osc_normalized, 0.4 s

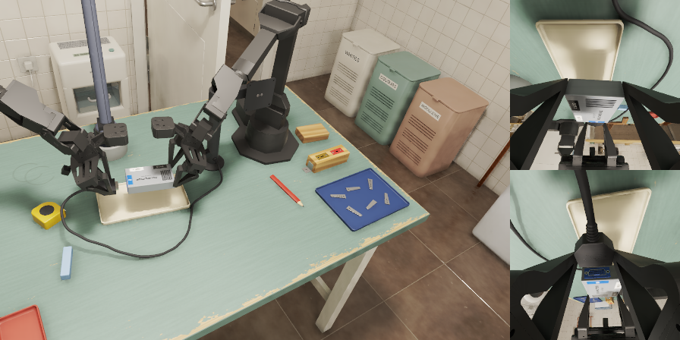R 241 -20 99, 2 43 -90, -100 6 1, 39. L 237 130 98, -2 -46 -89, 100 -4 0, 64. Camera 950 -35 799, -65 36 -67, 36 92 14

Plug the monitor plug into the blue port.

[-0.011, 0.087, 0.009, 0.039, -0.001, 0.002, 0.12, 0.000, 0.000, 0.000, 0.000, 0.000, 0.000, -0.77]
